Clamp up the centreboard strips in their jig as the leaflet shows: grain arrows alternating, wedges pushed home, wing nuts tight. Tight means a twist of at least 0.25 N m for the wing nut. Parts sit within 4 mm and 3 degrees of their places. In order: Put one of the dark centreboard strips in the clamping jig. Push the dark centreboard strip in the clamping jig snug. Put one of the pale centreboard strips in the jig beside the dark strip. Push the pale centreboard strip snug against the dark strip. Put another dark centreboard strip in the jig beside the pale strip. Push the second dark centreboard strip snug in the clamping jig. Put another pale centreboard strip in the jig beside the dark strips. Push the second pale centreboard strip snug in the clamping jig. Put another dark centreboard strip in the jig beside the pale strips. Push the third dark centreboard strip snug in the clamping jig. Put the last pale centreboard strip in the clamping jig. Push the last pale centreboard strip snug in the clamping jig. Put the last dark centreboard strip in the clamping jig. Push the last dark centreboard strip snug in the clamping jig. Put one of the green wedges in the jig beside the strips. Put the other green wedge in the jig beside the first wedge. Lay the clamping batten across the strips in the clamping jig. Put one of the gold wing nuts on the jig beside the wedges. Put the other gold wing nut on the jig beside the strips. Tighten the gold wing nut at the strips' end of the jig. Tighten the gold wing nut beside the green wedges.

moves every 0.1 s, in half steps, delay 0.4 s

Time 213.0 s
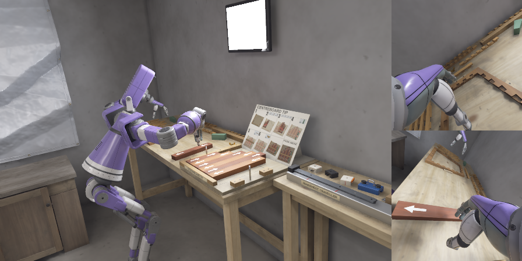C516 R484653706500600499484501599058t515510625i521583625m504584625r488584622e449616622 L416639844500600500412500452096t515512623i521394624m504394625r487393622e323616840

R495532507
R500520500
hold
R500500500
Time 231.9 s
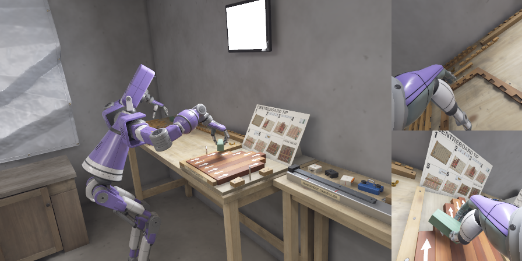C516 R517645664500600501600500491027t514526624i520568625m504569625r487569621e441616617 L416639844500600500412500452096t515512623i521394624m504394625r487393622e323615840

R489500366500544500500
R488500362498544500500
R489498368498544500500e479504493
R491500366500546500500t501527491i501485496r501495499e490504497
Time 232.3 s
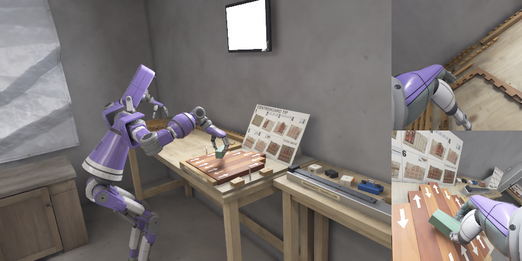C516 R515645637500600501592500460027t514526624i520568625m504569625r487569621e430619611 L416639844500600500412500452096t515512623i521394624m504394625r487393622e323616840

R489502368500544500500e496502499
R490506376498540500500e504500501
R494514414498528498500
R497526450498518498500
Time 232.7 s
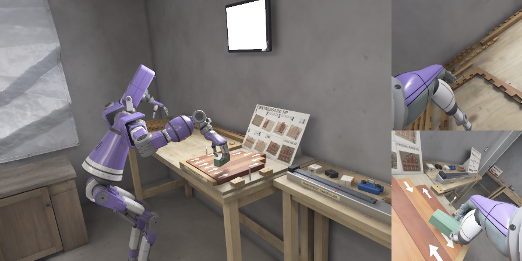C516 R512645609500600501575501434027t514526624i520568625m504569625r487569621e423619609 L416639844500600500412500452096t515512623i521394624m504394625r487393622e323616840

R499532482
R501536496
R502524502
hold
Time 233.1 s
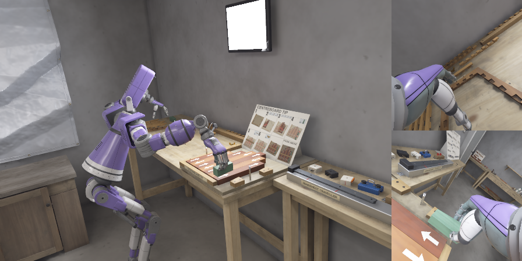C516 R510647587500600501556501417027t514526624i522568625m504569625r488570622e423619609 L416639844500600500412500452096t515512623i521394624m504394625r487393622e323616840

R500500500
hold
hold
R500510500500498500500
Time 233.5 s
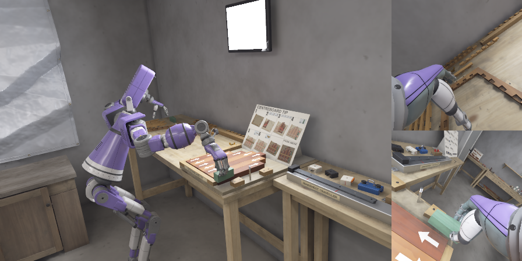C516 R510653586501600500554500416027t514526624i522568625m504569625r488570622e422620609 L416639844500600500412500452096t515512623i521394624m504394625r487393622e323616840

R500520498502494500500t502528490
R500532498
R500534500
R502530502
R502522502
R514512510
